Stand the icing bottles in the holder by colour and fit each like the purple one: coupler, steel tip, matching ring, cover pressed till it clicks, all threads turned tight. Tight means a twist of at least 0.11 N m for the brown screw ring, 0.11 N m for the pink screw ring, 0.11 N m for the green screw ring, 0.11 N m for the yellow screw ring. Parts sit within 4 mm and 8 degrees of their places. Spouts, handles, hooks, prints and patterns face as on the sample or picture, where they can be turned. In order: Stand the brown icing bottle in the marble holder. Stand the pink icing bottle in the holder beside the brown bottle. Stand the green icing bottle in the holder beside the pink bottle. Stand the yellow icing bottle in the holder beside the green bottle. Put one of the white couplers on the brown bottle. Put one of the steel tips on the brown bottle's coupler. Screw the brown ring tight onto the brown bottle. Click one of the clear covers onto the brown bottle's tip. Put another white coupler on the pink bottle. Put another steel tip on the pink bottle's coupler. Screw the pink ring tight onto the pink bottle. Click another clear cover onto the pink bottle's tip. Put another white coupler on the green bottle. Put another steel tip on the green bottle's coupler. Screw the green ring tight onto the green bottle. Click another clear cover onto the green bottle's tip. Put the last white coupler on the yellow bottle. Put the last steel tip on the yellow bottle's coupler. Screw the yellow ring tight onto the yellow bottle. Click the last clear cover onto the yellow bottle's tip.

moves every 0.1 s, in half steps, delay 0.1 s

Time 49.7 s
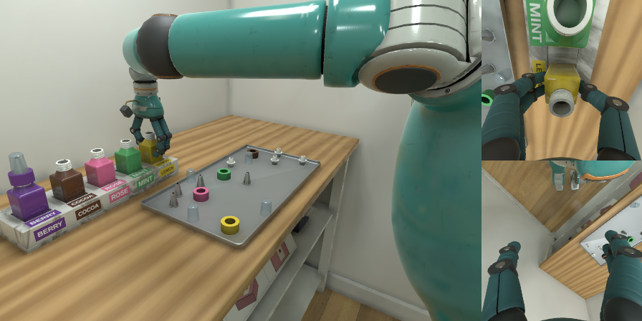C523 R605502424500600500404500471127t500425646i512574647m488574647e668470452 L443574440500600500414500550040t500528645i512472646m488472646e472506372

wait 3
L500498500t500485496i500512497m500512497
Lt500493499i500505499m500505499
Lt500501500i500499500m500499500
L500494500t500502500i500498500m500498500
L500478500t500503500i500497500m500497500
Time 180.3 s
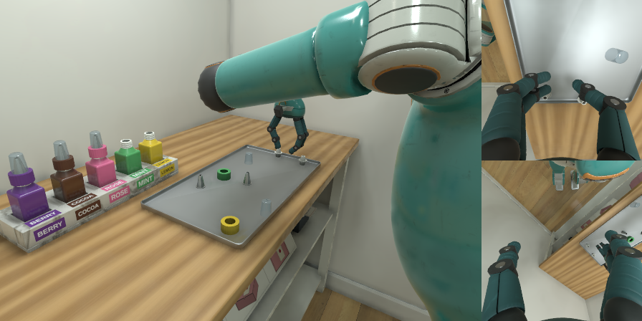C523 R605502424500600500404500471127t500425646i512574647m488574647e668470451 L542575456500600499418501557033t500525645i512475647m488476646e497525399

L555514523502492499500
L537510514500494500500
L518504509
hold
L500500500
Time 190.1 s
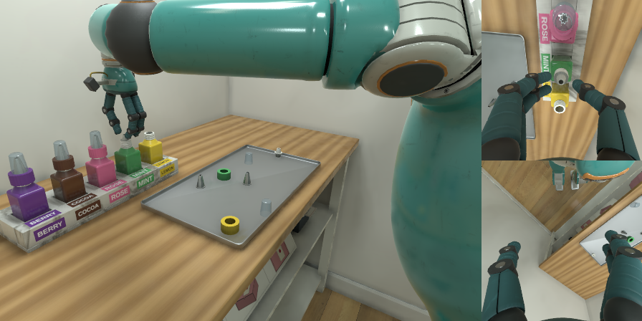C523 R605502424500600500404500471127t500425646i512574647m488574647e668470451 L434554424500600500414501552032t500525646i512476647m488476646e467501357

L550490496
L570510495
L585526494
L589538494
L588546495
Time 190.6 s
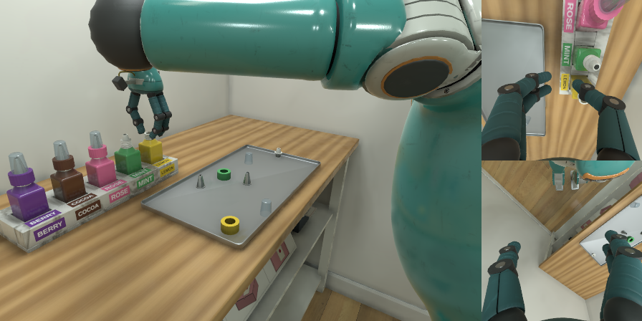C523 R605502424500600500404500471127t500425646i512574647m488574647e668470452 L453557422500600499414500551032t500525646i512476647m488476646e465501349

L583552495502500499500
L580558497
L572558496
L559556496
L544548497
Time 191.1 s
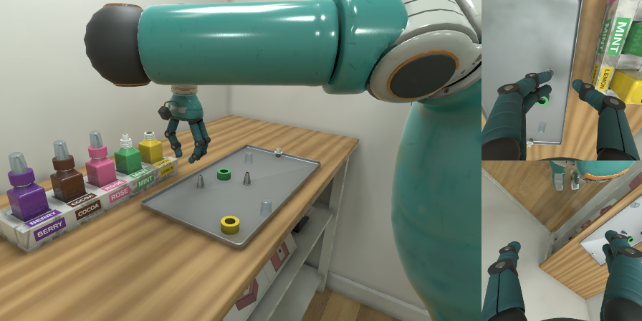C523 R605502424500600500404500471127t500425646i512574647m488574647e668470452 L473572421500600500414500551032t500525646i512476647m488476646e465506347

L531538499
L518524500
hold
L502502499
hold
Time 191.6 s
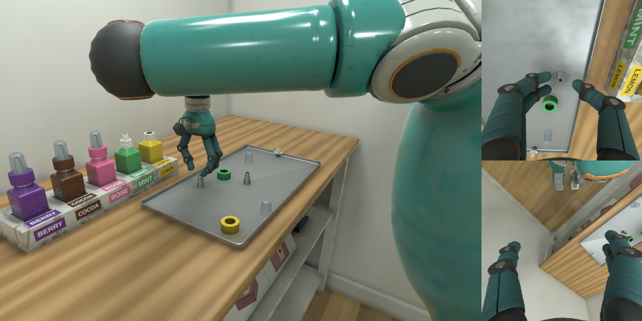C523 R605502424500600500404500471127t500425646i512574647m488574647e668470451 L478578420501600500414501551032t500525646i512476647m488476646e466509347

hold
L501512502t500498499i500501500
L502526504t500494498i500504499m500503499
L501534502t500498499i500501500m500501500
L499532503t500496499i500503499m500503499
L501528502t500501501i500500501m500501501
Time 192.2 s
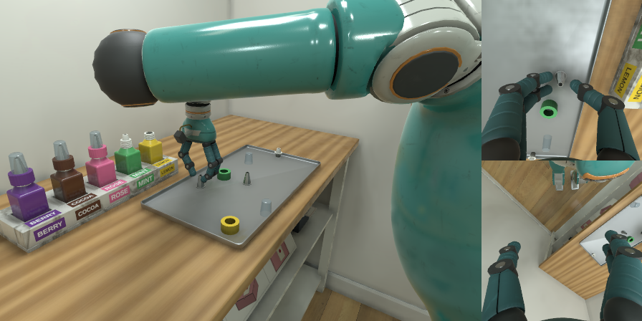C523 R605502424500600500404500471127t500425646i512574647m488574647e668470452 L478584421501600500414501551026t500522644i512478646m488478646e466512348

L502522499t500499500i500502500m500501500
L499512498t500496499i500504499m500503499
Lt500501500i500499500m500500501
Lt500502501m500499501
Li500498501
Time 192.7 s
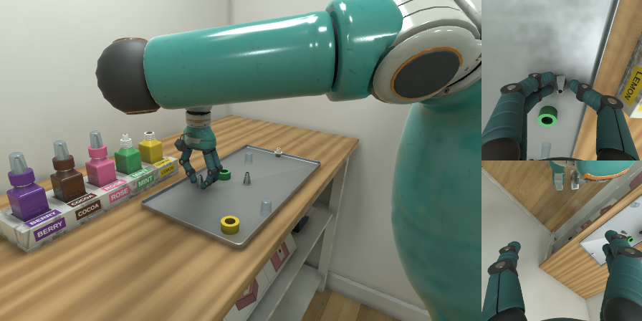C523 R605502424500600500404500471127t500425646i512574647m488574647e668470452 L478587421501600500414501551025t500521645i512479646m488479647e466514348

Lt500498501i500503501m500504500
Lt500496500i500505500m500506500
Lt500495500i500505500
Lt500495500i500506500m500506500
Lt500495500i500505500m500506500
Lt500495500i500506500m500506500
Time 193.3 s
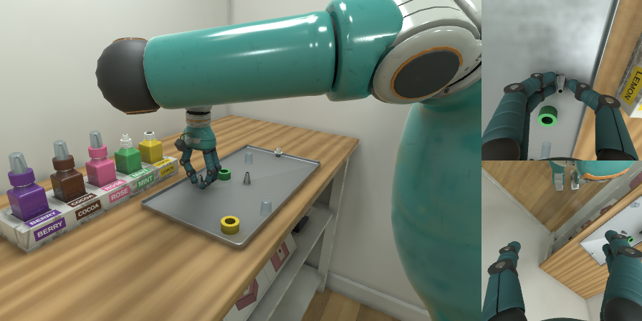C523 R605502424500600500404500471127t500425646i512574647m488574647e668470452 L478587421501600500414501551015t500517645i512485647m488485647e466514348

Lt500495500i500506500m500506500
Lt500499500i500506500m500503500
Lt500497499i500502499m500502499
Lt500494497i500503497m500504497
Lt500490496i500505497m500506497
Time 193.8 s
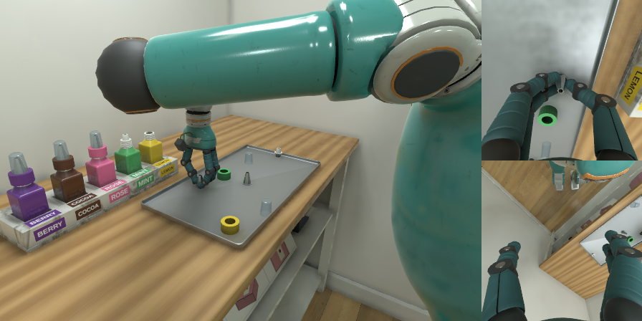C523 R605502424500600500404500471127t500425646i512574647m488574647e668470452 L478587421501600500414501551008t500514646i512489647m488489647e466514348

hold
L500496500i500506498m500506498
L498480501499500503500
L494458501
L478438500500500500500
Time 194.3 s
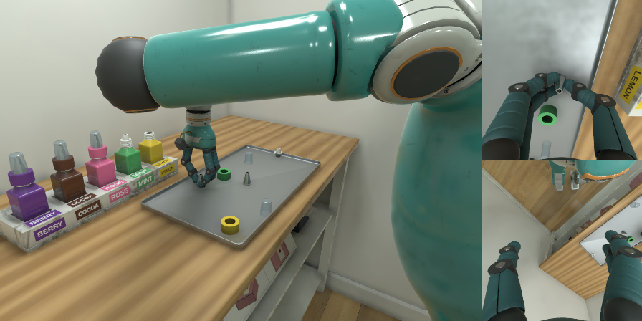C523 R605502424500600500404500471127t500425646i512574647m488574647e668470452 L478584421500600500414500551006t500512645i512489646m488489647e466512348

L460428501
L441422504
L430426505
L422430507
L417434505
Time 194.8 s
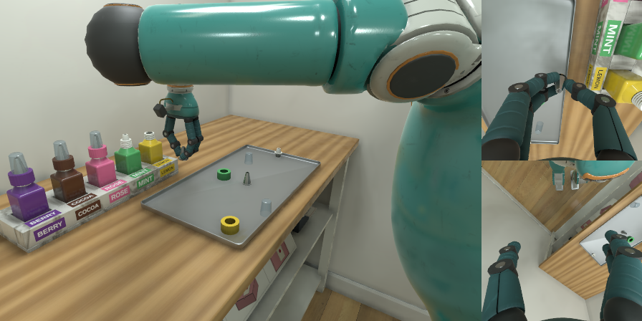C523 R605502424500600500404500471127t500425646i512574647m488574647e668470452 L463564422500600500414500551006t500512645i512489646m488489647e465502348

L414442504
L410450505
L412466505
L424480506
L441494504
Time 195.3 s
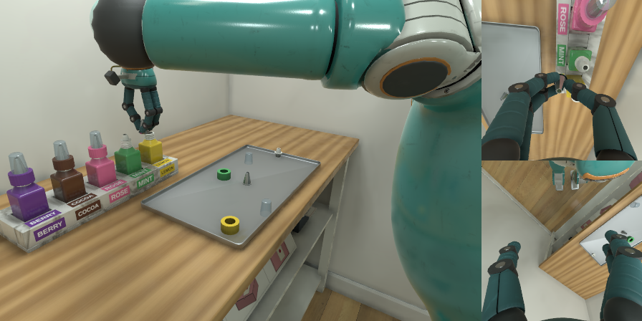C523 R605502424500600500404500471127t500425646i512574647m488574647e668470452 L440551424501600500414500552006t500512645i512489646m488489647e466500355

L461502503
L480502501
hold
L500500500
hold
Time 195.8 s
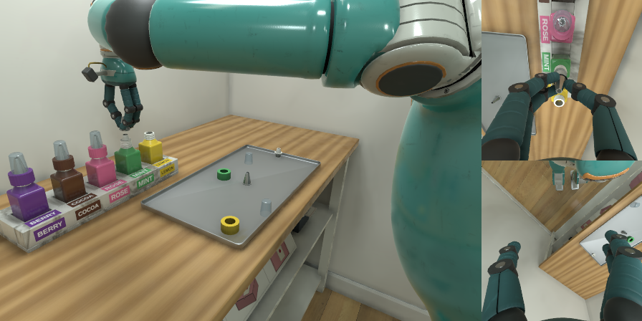C523 R605502424500600500404500471127t500425646i512574647m488574647e668470452 L432551424500600500414500552006t500512645i512489646m488489647e467500358

L500502500
L500506500
L500510500
L500512500
L500512500
L500512500
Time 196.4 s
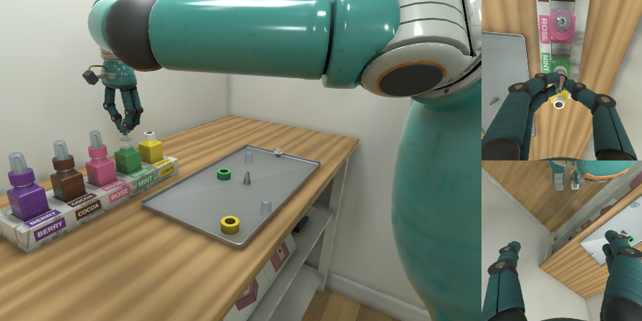C523 R605502424500600500404500471127t500425646i512574647m488574647e668470452 L432553424500600500414500552006t500512645i512489646m488489647e467501358

L500510500
L500510500
L500512500
L500512500
L500510500
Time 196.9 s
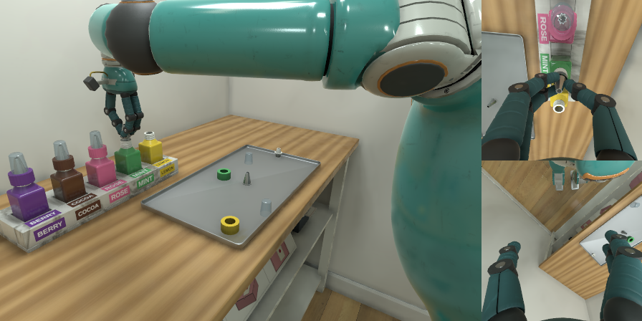C523 R605502424500600500404500471127t500425646i512574647m488574647e668470452 L432556424500600500414500552006t500512645i512489646m488489647e467503358

L500512500
L500510500
L500498500
hold
hold
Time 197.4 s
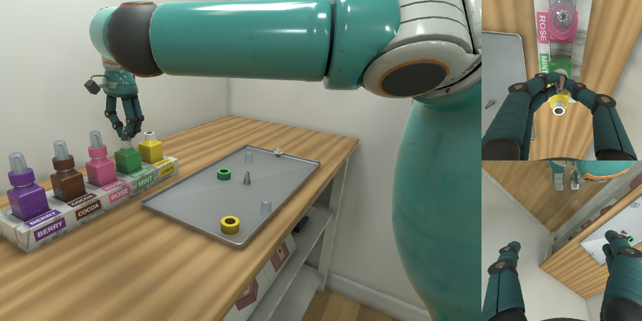C523 R605502424500600500404500471127t500425646i512574647m488574647e668470452 L433557424500600500414500552006t500512645i512489646m488490646e467503358

hold
hold
hold
L500500500499500498500t500495498i500504499m500504499
L500498500t500499500i500501500m500501500
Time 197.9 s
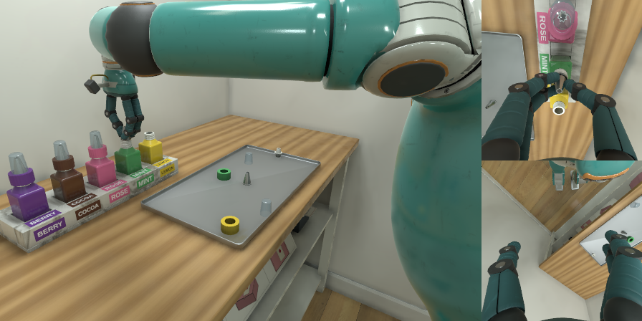C523 R605502424500600500404500471127t500425646i512574647m488574647e668470452 L432557424500600500414500551006t500512645i512489647m488489647e467503358

L500498500t500501500i500499500m500499500
L500496500t500503500i500498500m500498500
L500478500t500503500i500496500m500496500
L500460500t500505500i500494500m500493500
L507454501500498500500t500513500i500486500m500485500
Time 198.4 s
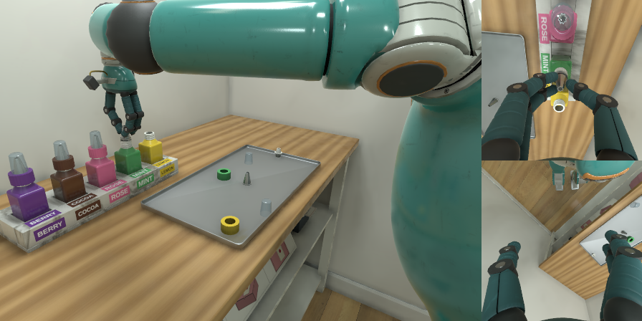C523 R605502424500600500404500471127t500425646i512574647m488574647e668470451 L432552424500600500414500552014t500516646i512485647m488485647e467501358

L520464503500494500500t500515500i500485500m500484500
L543484509500490500500
L565510511500484500500
L579530513500478500500
L590540516500476500500
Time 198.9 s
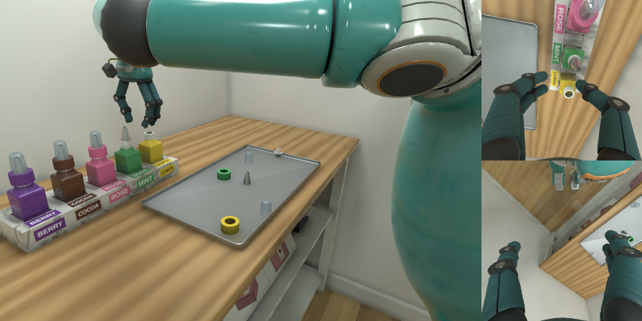C523 R605502424500600500404500471127t500425646i512574647m488574647e668470452 L446551426500600500409500541044t500531646i512470647m488470647e466500355

L592546517500476500500
L591550518500476500500
L590552516499476498500
L589552514501476497500
L590554516502476499500
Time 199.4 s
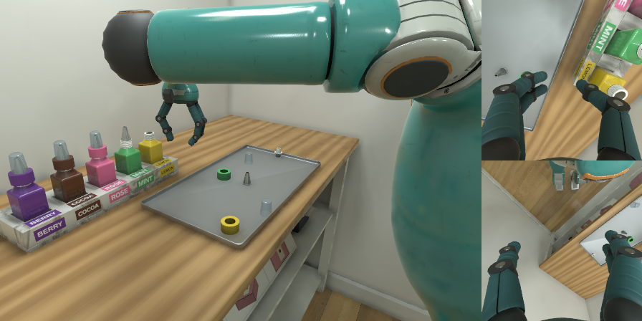C523 R605502424500600500404500471127t500425646i512574647m488574647e668470452 L471564430500600500402500519044t500531646i512470647m488470647e467507356

L587554515500476500500
L577550514500480500500
L567542512502482499500
L550532510499486498500
L535522506499490498500
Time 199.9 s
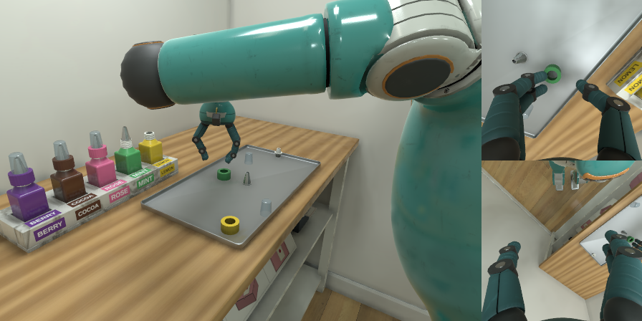C523 R605502424500600500404500471127t500425646i512574647m488574647e668470452 L491576434500600499400500502044t500531646i512470647m488470647e470516362

L518510504
L504504500
hold
hold
L498512501
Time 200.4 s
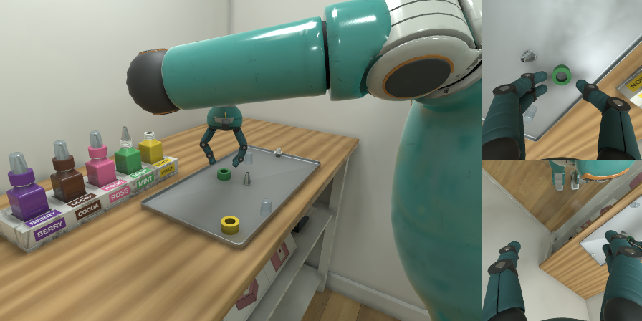C523 R605502424500600500404500471127t500425646i512574647m488574647e668470451 L493578434500600500400500500044t500531646i512470647m488470647e470517363

L498526501
L498534501
L498532501
L499526498
L499520498
